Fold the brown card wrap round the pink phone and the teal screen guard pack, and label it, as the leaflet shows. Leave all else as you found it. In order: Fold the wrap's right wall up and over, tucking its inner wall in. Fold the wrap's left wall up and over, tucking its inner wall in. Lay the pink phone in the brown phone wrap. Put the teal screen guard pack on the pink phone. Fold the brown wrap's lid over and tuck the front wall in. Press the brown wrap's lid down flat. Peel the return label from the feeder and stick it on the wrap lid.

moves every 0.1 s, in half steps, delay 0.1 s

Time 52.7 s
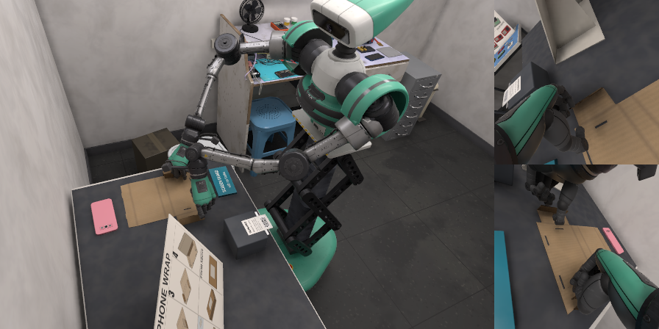C544 R456747479500600499454499411000t521544580i518546624m506543575r490541566l478538559e490654569 L472744439495599512463487592027t516483607i517427606m506456574r490460566l479461560e549685440

L514506460i498494502
L512510466i499497501
L508512477i500501499
Ri498514504 L505518485
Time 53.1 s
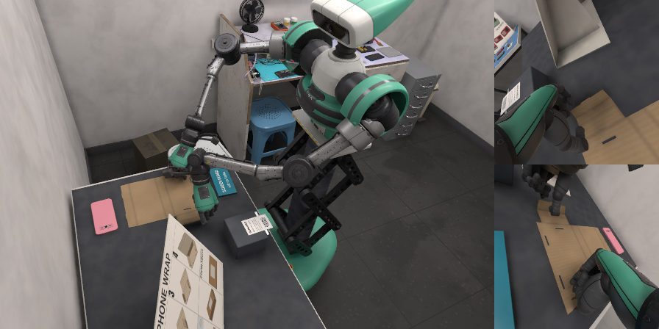C544 R456747479500600499454499411000t521544580i518546624m506543575r490541566l478538559e490654569 L475745432495599512463486592030t516483607i515420609m506456574r490460566l479461560e553687435

L501524492
Ri497515504 L499526496i500501500
L499516497
hold
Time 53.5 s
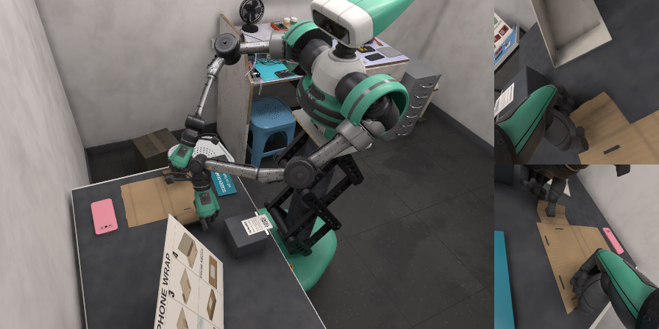C544 R456747479500600499454499411000t521544580i517546624m506543575r490541566l478538559e490654569 L476750430495599513463486592029t516483607i516423608m506456574r490460566l479461560e553688436

Ri497515504
hold
Lm500501500
hold
L494504498
hold
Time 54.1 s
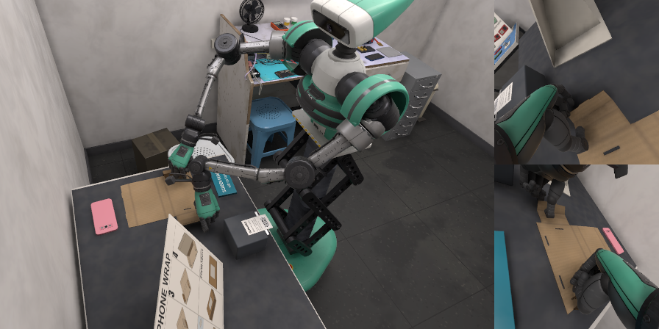C544 R456747479500600499454499411000t521544580i517547624m506543575r490541566l478538559e490654569 L476750430495599513463486592028t516483607i516423608m506457574r490460566l479461560e553688436

hold
L496502499i500501500
L496502501498500499500t501494500i501505500
Ri497515504 L495502502496500499500
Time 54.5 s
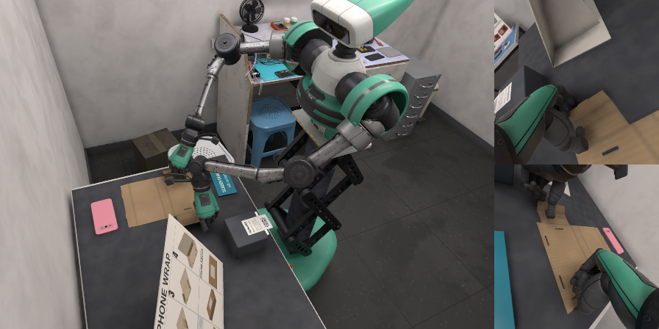C544 R456747479500600499454499411000t521544580i517547624m506543575r490541566l478538559e490654569 L475750430495599512463487592028t516483607i516423608m506457574r490460566l479461560e552687436

L497502503496500499500i501505500
L497502503497500497500i500505500
Ri497517504 L497502503495500496500i500505500
L495500502494500498500t499501500i500505500
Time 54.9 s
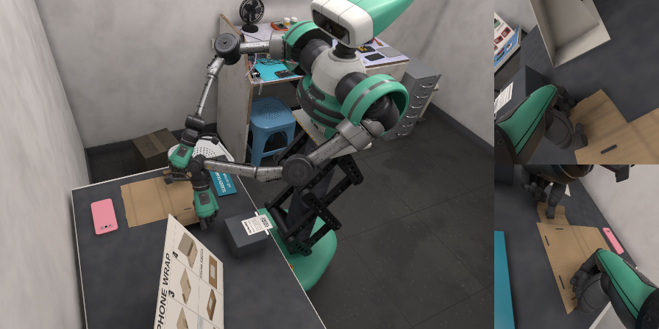C544 R456747479500600499454499411000t521544580i517547624m506543575r490541566l478538559e490654569 L475750431496599509463490592018t517477607i517430608m506457574r490460566l479461560e551686438

Ri497518504 L495498502494500498500t499505500i501505500
Ri497518504 L497498503494500498500i500505500e491490501
Ri497518504 L497498503i501505500m500499500e492490497
Ri498513503 L497498503497500497500t500497499i500502499e491490501
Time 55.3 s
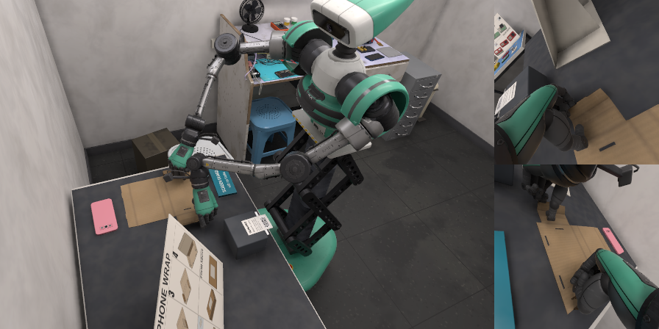C544 R456747479500600499454499411000t521544580i517548624m506543575r490541566l478538559e490654569 L475749431497600505463495593020t516481607i517435608m506457574r490460566l479461560e549684439

Ri498511503 L497498503495500496500t501490498i501506497m500499498r500500498l500500498e490490505
Ri498509503 L497498503t501484495i502512493m500500497r500500497l500500497e490490503
Ri498508503 L497500501496500499500t502481494i503516491m500500497r500500497e495494502
Ri499507503 L497500501498500499500m500500497r500500497l501500497
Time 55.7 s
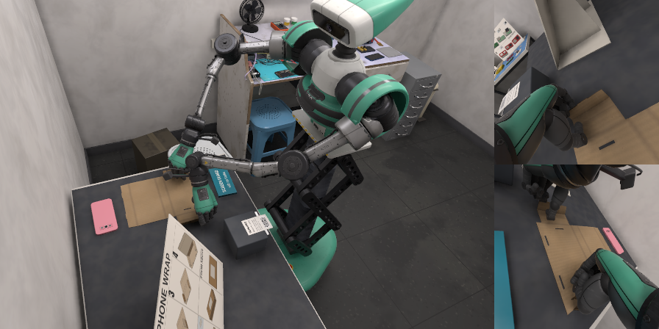C544 R456747479500600499454499411000t521544580i517547623m506543575r490541566l478538559e490654569 L474749432499600502463498593005t517469604i519443605m506456571r490460564l479461558e548683439

Ri499506503 Lt502489497i502511496m500500497r500500497
Lt502491497i502510497m500500497l501499498
Ri499504502 Lt501490496i502512495m500500497r500500497l500500498
Ri499503501 Lt502488494i503515492m500500497l500500498
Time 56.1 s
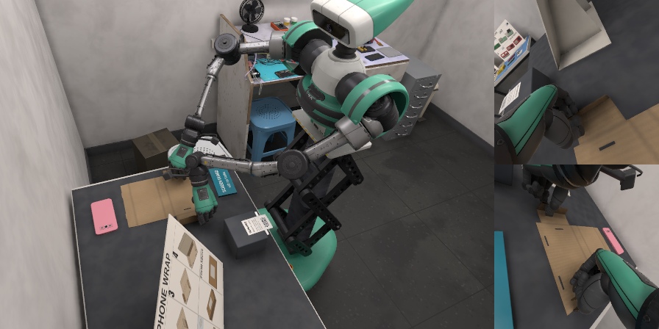C544 R456747479499600499454499411000t521544580i518545624m506543575r490541566l478538559e490654569 L475748431499600501463499593000t518462603i519447605m506456568r490460561l479460555e548683439

Ri499505501 L497502503t502488493i504516491m500500497r500499497l500500498
Lt502487492i503517490m500500497l500499498
Ri499506502 Lm500499498r500499498
Ri499505502 L495496507499500504500r499499498l500499499
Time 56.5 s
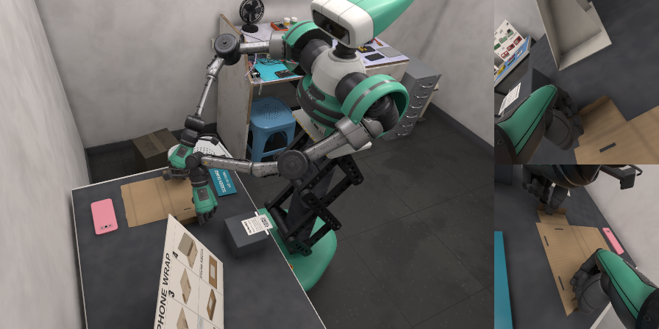C544 R455747479499600499454499411000t521544580i518545623m506543575r490541566l478538559e490654569 L475748431499600501463499593000t518462605i519448606m507456564r490459558l479460552e548683439

Ri499504501 L494486511494500511500m500499499l500499499
Ri499505502 L493480514488500515500
L492476518485500520500i504517488r500498499l500499499
Ri500502501 L492476525485500525500
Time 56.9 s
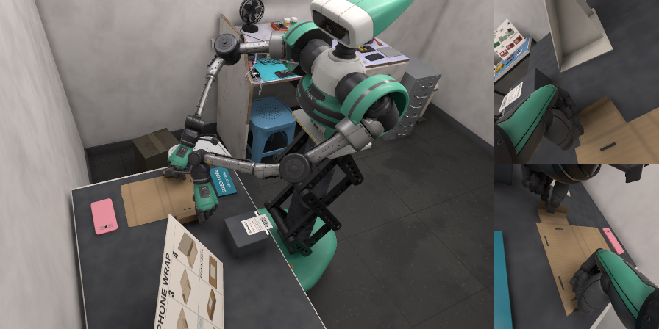C544 R455747479499600499454499411000t521544580i518545623m506543575r490541566l478538559e490654569 L474745432491599494462502593000t518461605i520448607m506455563r490458556l478459551e551685437

L491480526487500525500
Ri500502500 L492486525492500518500
Ri499503501 L488488521
L490492516
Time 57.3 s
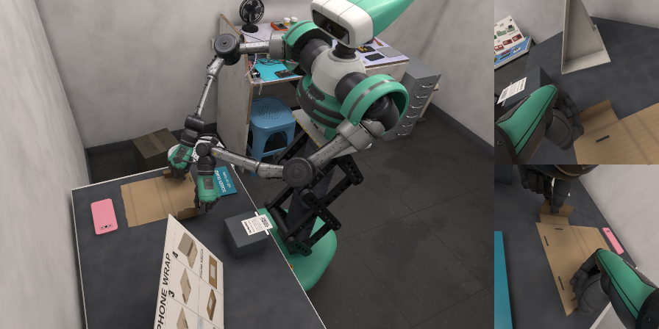C544 R455747479499600499454499411000t521544580i518545623m506543575r490541566l478538559e490654569 L472741436476596487462503592000t518462605i519449607m507455562r490457556l478458551e553688437

Ri500498500 L495496509
Ri500501501
Ri500499500
Ri501496498 Lt501487492i504515487
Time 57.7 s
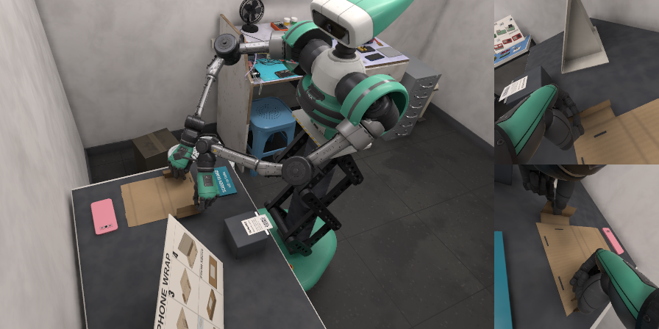C544 R455747479499600499454499411000t521544580i518544623m506543575r490541566l478538559e490654569 L471740437476596487462503592000t518462605i519449607m507455562r490457556l478458551e552687437

Lt501493496i502508494
Ri501496498 Lt500501500i500501500
Ri500497499 Li500499500
Lt500502500i500498500
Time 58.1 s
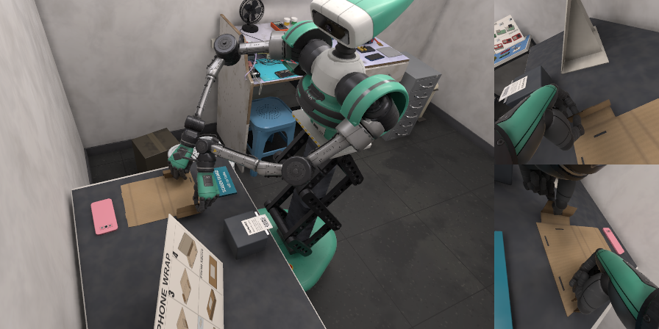C544 R455748479500600499454499411000t521544580i519541621m506543575r490541566l478538559e490654568 L471740438476596487462503592000t518463606i519448607m507455563r490457556l478458551e552687437

Ri500497499 Lt500502500i500498500
Lt500503500i499497500
Ri500498499 Lt499509501i498488500m500501505r500501502l500501501
Ri500499499 Lt498514501i497480500m500502507r500502506l501502505
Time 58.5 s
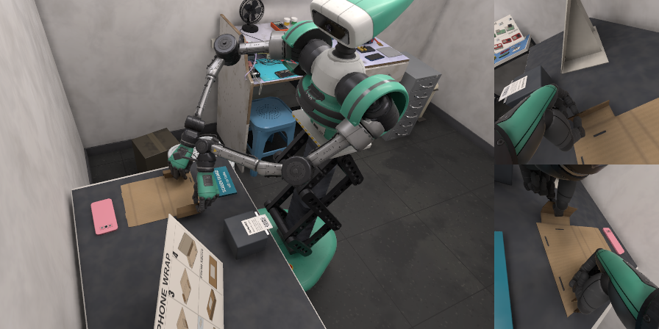C544 R455748479500600499454499411000t521544580i519540621m506543575r490541566l478538559e490654568 L471740438476596487462503592004t518467606i519443607m507455563r490457556l478458551e552687437

Lt497515502i497474499m500501508r500502504l500502504
Ri500500499 Lt497514507i497481504m500500503r500502507l501502506
Ri500501500 Lt499514511i499490508m500500503
Lt498508507m500500504r500501505l501500504
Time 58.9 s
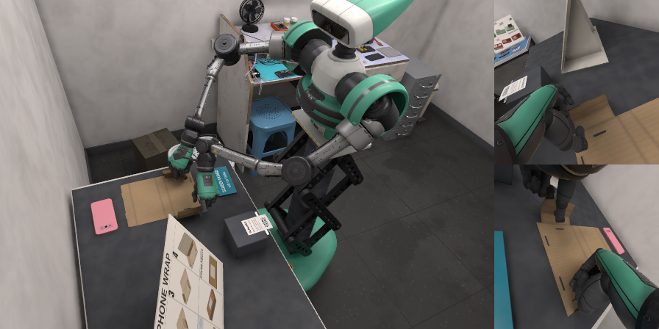C544 R456748479500600499454499411000t521544580i519540620m506543575r490541566l478538559e490654568 L471740438476596487462503592034t515486613i515417611m507457570r490460563l478461557e552687437

Ri500500501 Lt498505503i500499505m500500505r500500502l500500502
Ri500499500 Lm499499505
Ri500498500 Lt501501499
hold
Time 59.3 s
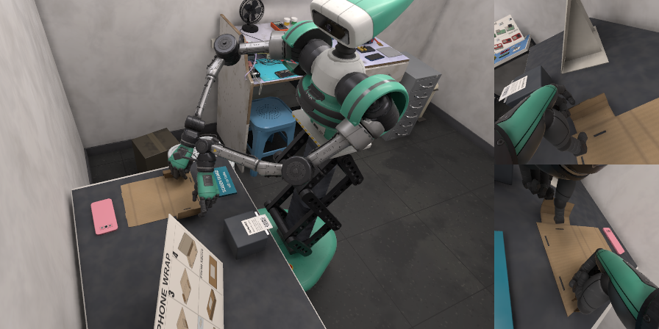C544 R456748479500600499454499411000t521544580i519540621m506543575r490541566l478538559e490654568 L471740438476596487462503592040t513491616i515416616m506456576r490460566l478461559e552687437

Ri500499499 L499488496
Ri500498499 L504470489r500500501
Ri500499499 L504460482498504499500m501501498
Ri500502501 L505460480498510499500
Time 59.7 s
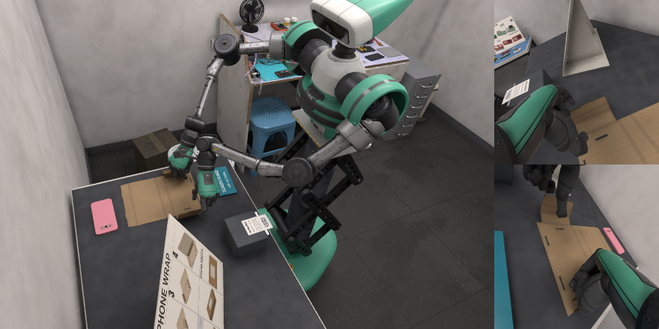C544 R456748479500600499454499411000t521544580i519538620m506543575r490541566l478538559e490654568 L472735436476596487463504593040t515491615i515416616m506456576r490460566l478461559e553687434

L503468478497526497500
Ri499503501 L501478479492548493500m500500499e525492439
Ri499503501 L498486482491562490500
Ri499503501 L495494484491564489500
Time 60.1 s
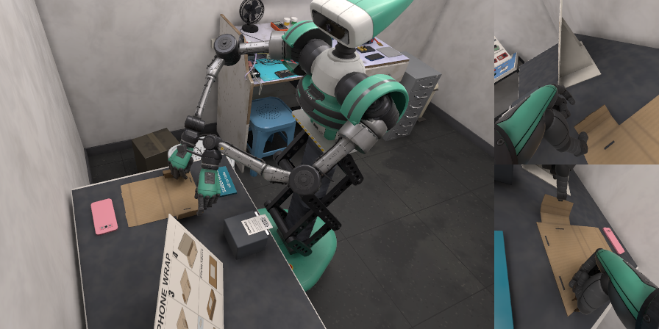C544 R456748479500600499454499411000t521544580i519539620m506543575r490541566l478538559e490654568 L472730431476597489494509599040t515491615i515416616m506457575r490460566l478461559e558686422

L494498485491566489500
L494498487491566490500
L494498487493564491500e535476442
L494498485493564491500
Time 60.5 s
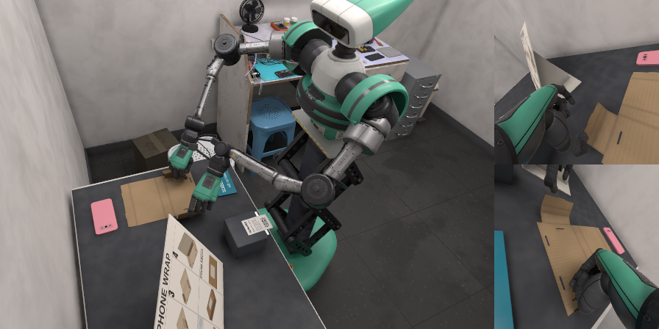C544 R456748479500600499454499411000t521544580i519540620m506543575r490541566l478538559e490654568 L471730428481598493542515590040t515491615i515416616m506457574r490460566l478461559e565682410

Ri499502501 L494496485493566491500
L494498485491566490500
Ri500501501 L494504487491564490500
L493512489493564491500e525470464
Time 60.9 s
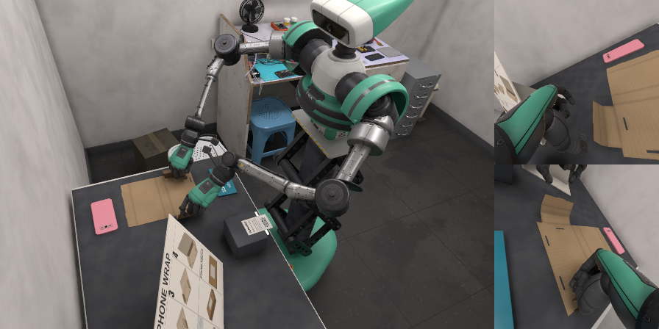C544 R456748479500600499454499411000t521544580i519540620m506543575r490541566l478538559e490654568 L470730425486599494580515558040t515491615i515416616m506457574r490460566l478461559e572677401

L497528490492546499500
L501548492492516512500
L503546499495500515500
Ri499502501 L500522500
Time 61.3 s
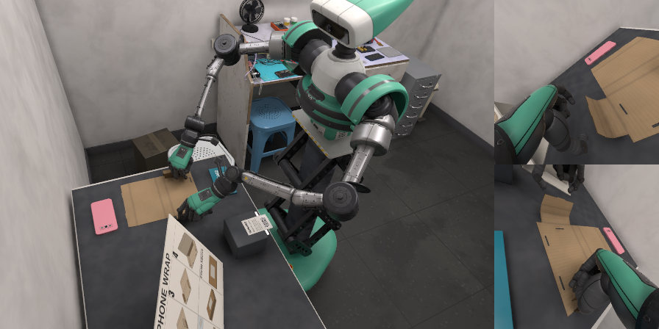C544 R455748479500600499454499411000t521544580i519539621m506543575r490541566l478538559e490654568 L470738423480598491589522541040t515491615i515416616m506457574r490460566l478461559e576678399

hold
hold
Ri499503501
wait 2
L502498501
hold
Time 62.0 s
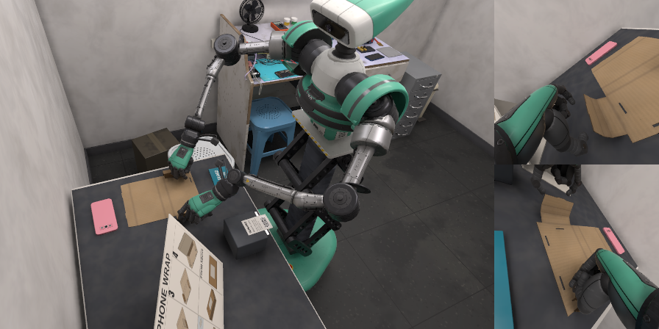C544 R456748479500600499454499411000t521544580i519539620m506543575r490541566l478538559e490654568 L470738423479597491588523541040t515491615i515416616m506457574r490460566l478461559e577678399

hold
L497502501
Ri499502501 L496512501499504502500
L496522501499508502500
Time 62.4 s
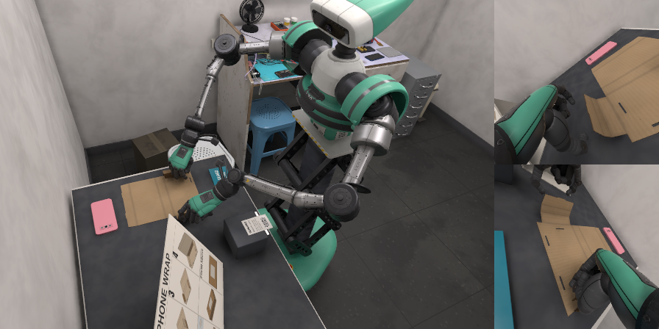C544 R456748479500600499454499411000t521544580i519540620m506543575r490541566l478538559e490654568 L469739423479597491589523540040t515491615i515416616m506457574r490460566l478461559e577678399

L495526502497510501500
Ri499501501 L494524506497512503500
L494520511497512509500
L493514514497514514500
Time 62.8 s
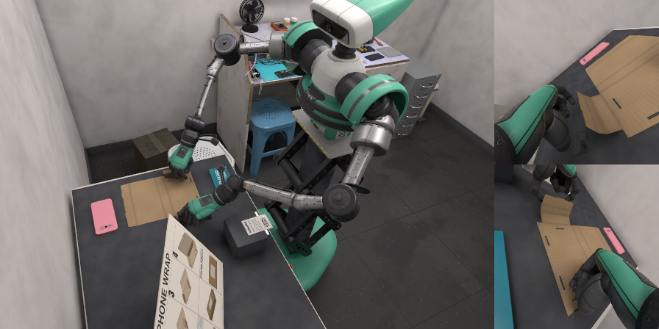C544 R456748479500600499454499411000t521544580i519539621m506543575r490541566l478538559e490654568 L468744424475596491591527532040t515491615i515416616m506457574r490460566l478461559e577680400

L493508519497518516500
Ri499502501 L495502521496520518500
Ri499503501 L494502523497522514500e507500498
L493502525498526506500
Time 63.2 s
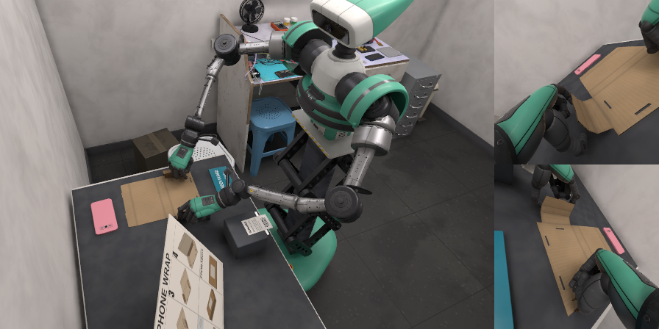C544 R456748479500600499454499411000t521544580i519539621m506543575r490541566l478538559e490654568 L467745429463593493591538518040t515491615i515416616m506457574r490460566l478461559e579682400

Ri499504501 L490502522499530496500
L492506523502530488500
L491506520502528482500
Ri499503502 L492506518502526477500
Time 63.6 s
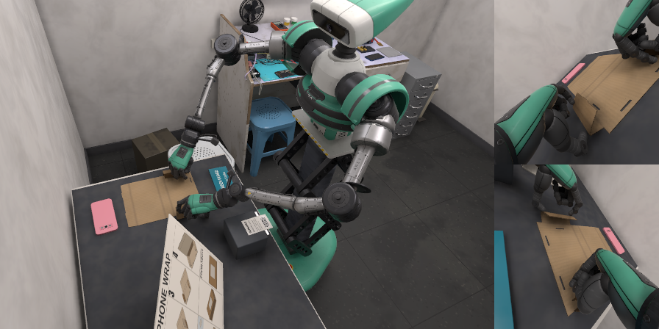C544 R456748479500600499454499411000t521544580i519540620m506543575r490541566l478538559e490654568 L465746434469595500595531498040t515491615i515415616m506457574r490460566l478461559e574675399

L492506516499524472500
Ri499502501 L493506514499520472500i501501501
Ri499502501 L495502509500510483500t502499501
hold
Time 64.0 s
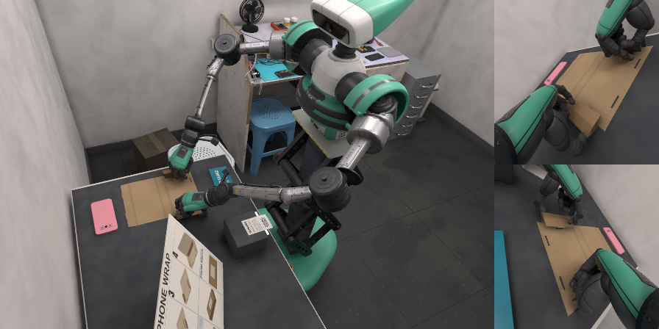C544 R456748479500600499454499411000t521544580i519539620m506543575r490541566l478538559e490654568 L464747436485599502598515484041t513492615i515416617m506457574r490460566l478461559e563663399

hold
Ri499502501 Lt504498500
hold
Li500501499
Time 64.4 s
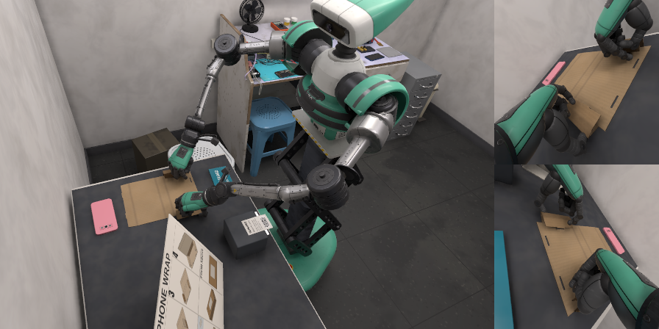C544 R456748479500600499454499411000t521544580i519539620m506543575r490541566l478538559e490654568 L464747436486599502598514484040t513491616i516416617m506457574r490460566l478461559e563663399

L495502509499502491500t505499499
L492504516496504480500
L488502523496500475500t505499499i499500500
L487500525498494476500t506498499
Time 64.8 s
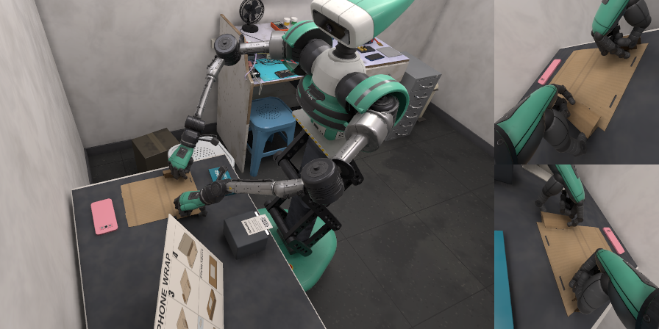C544 R456748479500600499454499411000t521544580i519539620m506543575r490541566l478538559e490654568 L464747437496600500598503482040t512492615i516417616m506457574r490460566l478461559e556658403

L489502526499490478500
L490504524498486480500t509497499
L492502516499488485500
Lt507498500
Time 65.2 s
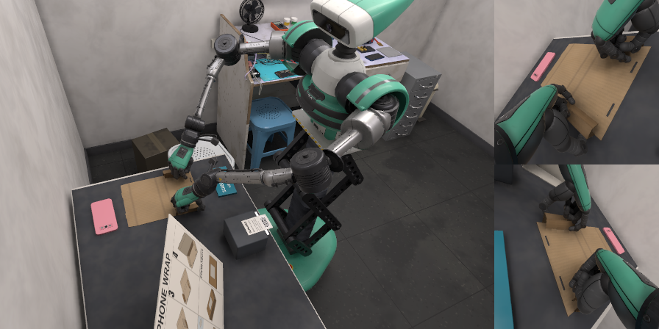C544 R456748479500600499454499411000t521544580i519539620m506543575r490541566l478538559e490654568 L462746441509600499599491489040t513491615i515416616m506457574r490460566l478461559e550656408

L497502508
L497502508501496498500
Lt508497499
Ri500501501
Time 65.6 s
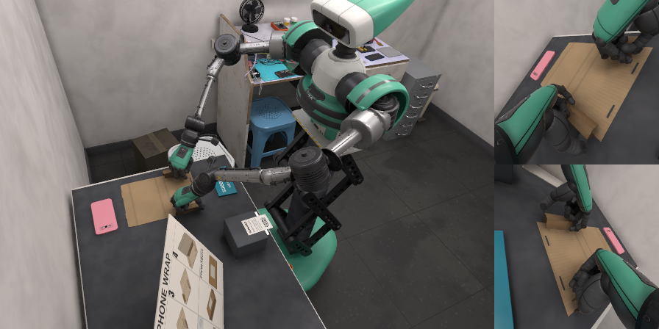C544 R456748479500600499454499411000t521544580i519539620m506543575r490541566l478538559e490654568 L462746441509600499599490489040t514491616i515416616m506457574r490460566l478461559e550656408

Lt509497499
hold
hold
Ri499502501
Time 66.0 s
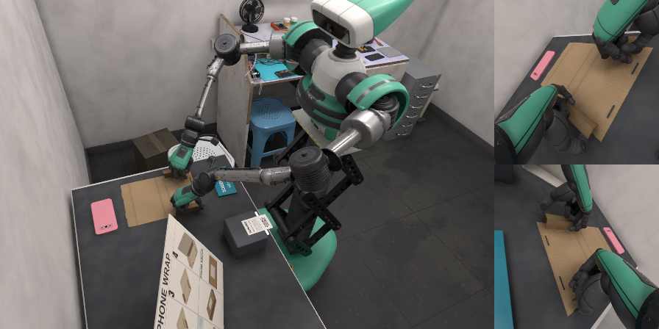C544 R456748479500600499454499411000t521544580i519539621m506543575r490541566l478538559e490654568 L462746441509600498599491489040t515491616i515416616m506457574r490460566l478461559e550656408

Ri499503501
Li500499500
Ri499504501
Ri499504502
L500504506501494496500m500499500
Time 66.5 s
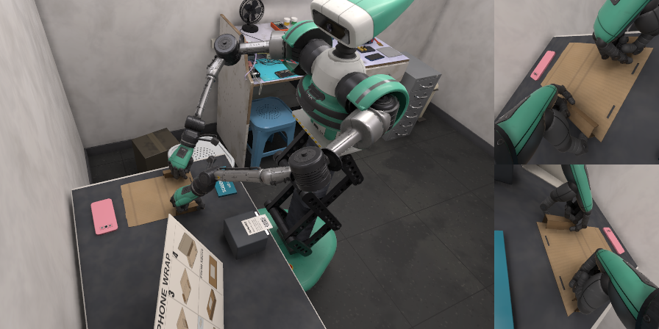C544 R456748479500600499454499411000t521544580i519540620m506543575r490541566l478538559e490654568 L462746441509600499599491489040t516491616i515415616m506457574r490460566l478461559e550656408

Ri499503502 L499504504500490494500i501500500
L499506502500488494500t506498498
L499506502500490494500
L499506502
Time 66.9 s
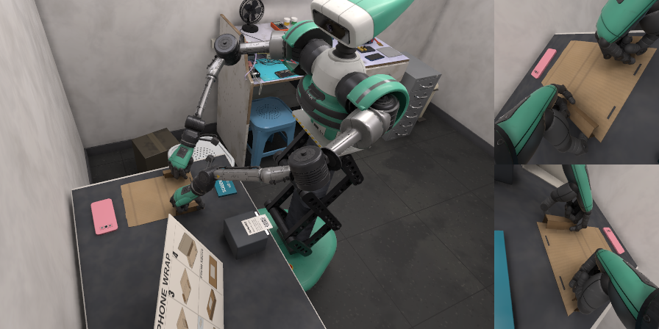C544 R456748479500600499454499411000t521544580i519540621m506543575r490541566l478538559e490654568 L462746440511599499599489494040t515491615i516415616m506456574r490460566l478461559e550656409

Ri499504501 Lt506498499i498501501
Lm501500501
Ri499504502
Lt505498499i498501500
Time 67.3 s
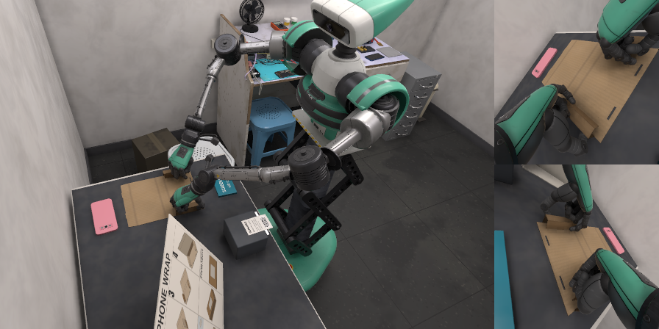C544 R456748479500600499454499411000t521544580i519540621m506543575r490541566l478538559e490654568 L462746441511599499599489494040t515491615i516415617m506456574r490460566l478461559e550656409

Ri499503502
hold
Ri499504501 L501506498501494496500t505498499
Lt504498499e495496502
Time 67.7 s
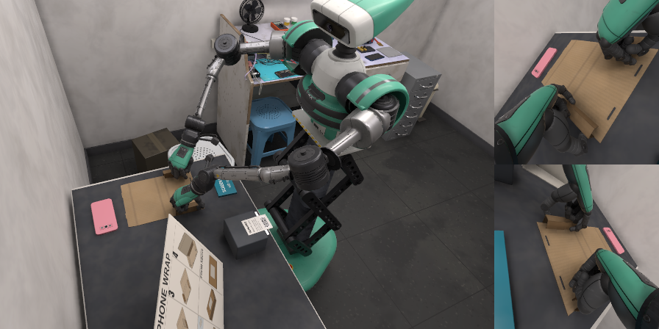C544 R456748479500600499454499411000t521544580i519540621m506543575r490541566l478538559e490654568 L462746441511599499599489494040t514491615i516415617m507456575r490460566l478461559e550656409

Ri499505502 L501506496i498502499m499500500
L502504494499492496500
Ri499504502 Lt504498500m499501500
Ri499503502
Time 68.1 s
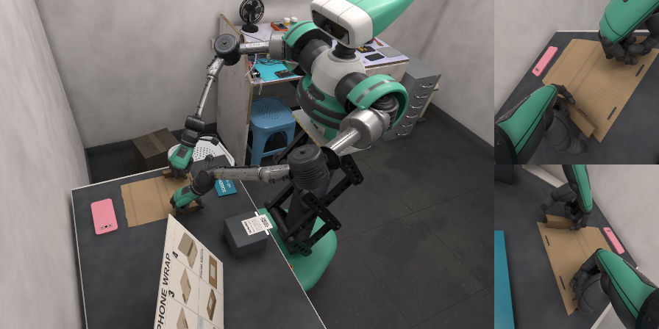C544 R456748479500600499454499411000t521544580i519540621m506543575r490541566l478538559e490655569 L462746440512599499599488496039t515490615i515415616m506456575r490460566l478461559e549655409

hold
Ri499503501 Lt503498500m500500499
Li497502500
Ri499504501 L501502498501506498500
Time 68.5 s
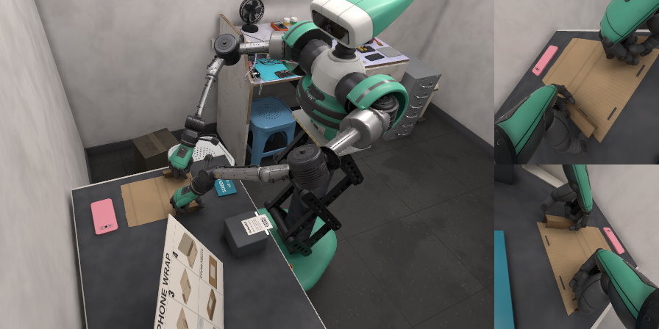C544 R456748479500600499454499411000t521544580i519540621m506543575r490541566l478538559e490655569 L462746440512599499599488497039t515490616i515415616m506456575r490460566l478461559e549655409

Ri499504502 L502496501501518498500t502499499
R502502505502502501500i499503502 L504486501500526500500i498502499m500500499
R502484505i499503502e498484506 L504470501501526503500t501499500
R501460504e497472514 L504454501502520505500t499501500i499501499
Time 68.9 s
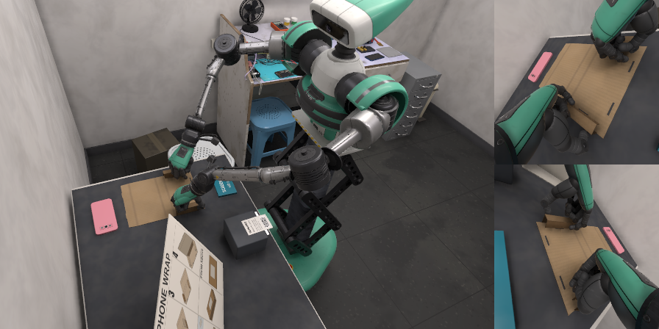C544 R456747480500600500454500411000t521544580i518542622m506543575r490541566l478538559e490653569 L463743440512599497597488480038t517489615i514417616m506457574r490460566l478461559e551654407

R499438502i499503501 L504438499503512510500i500499500m500500501
R502428501i499505502 L504446499503504510500i501499500
R501418498 L503472499
R501434498 L500494500500500500500
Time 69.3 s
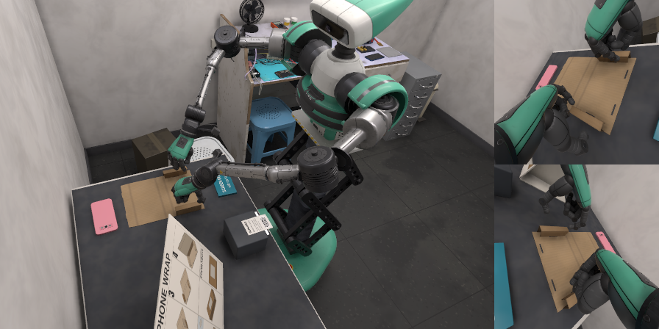C544 R456732480499600500454499411000t521544580i517547624m506543575r490541566l478538559e490646574 L463733440506600498597494475039t516490615i515416616m506457575r490460566l478461559e554650402

R500468500
R500494500501500498500
hold
hold
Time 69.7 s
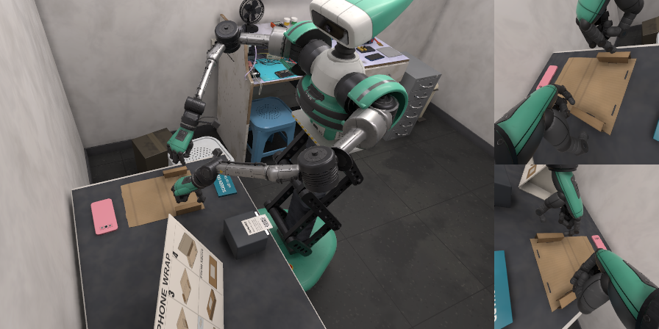C544 R456728480500600500453500411000t521544580i517547624m506543575r490541566l478538559e490644575 L463733440506600498596493475039t516490615i515416616m506457575r490460566l478461559e554650402

L502500501 B502500496
B507498484
B515496468
B522495453
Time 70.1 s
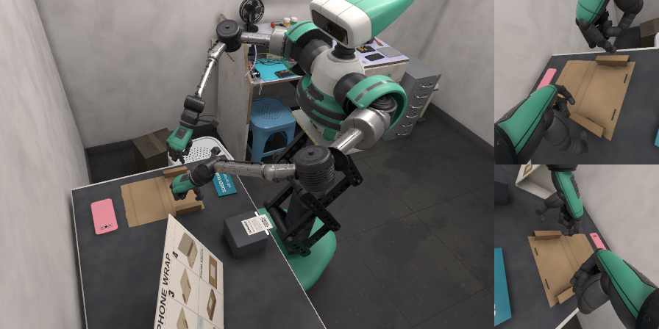C544 R453727486499600500449500414000t521544580i517547624m506543575r490541566l478538559e490644579 L458733446506600498595494470039t516490615i515416616m506457575r490460566l478461559e546650403

B527494442
B530492435
B530491432
B529492434
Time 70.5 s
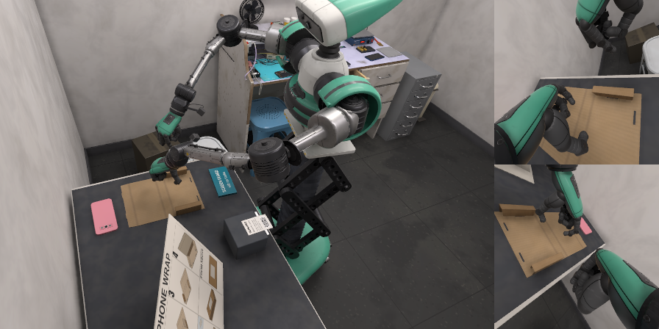C544 R437728510500600500434500425000t521544580i517547624m506543575r490541566l478538559e493644595 L435734469506600497588493453039t516490615i515416616m506457575r490460566l478461559e515650411

B526493442
B521495453
B514497468
B507499485
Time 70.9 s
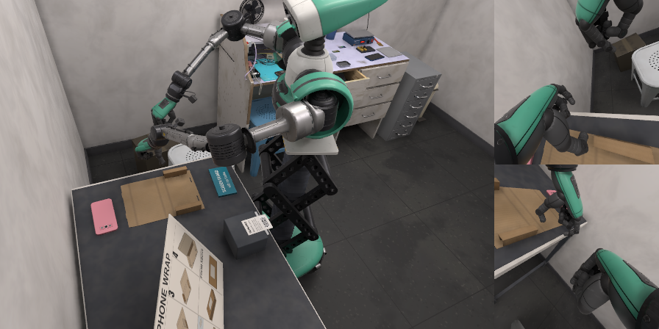C544 R429728530500600500424500435000t521544580i517547624m506543575r490541566l478538559e497644606 L422734491506600496580493441039t516490615i515416616m506457575r490460566l478461559e492650421

hold
hold
hold
hold
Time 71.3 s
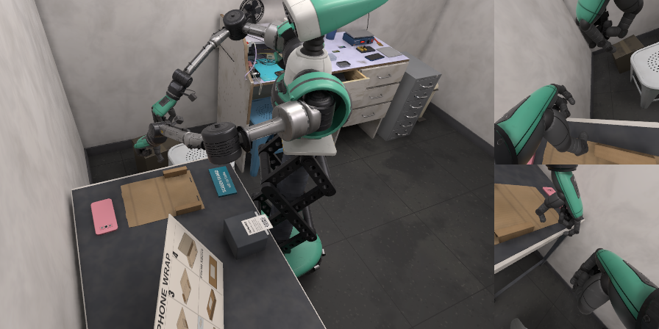C544 R430727531500600500424500435000t521544580i517547624m506543575r490541566l478538559e497644606 L422733491505600496580494440039t516490615i515416616m506457575r490460566l478461559e491650422

hold
Lt499501501i500499501
Lt500504504i501494505m500499509
Lt500512508i504486508m499489531
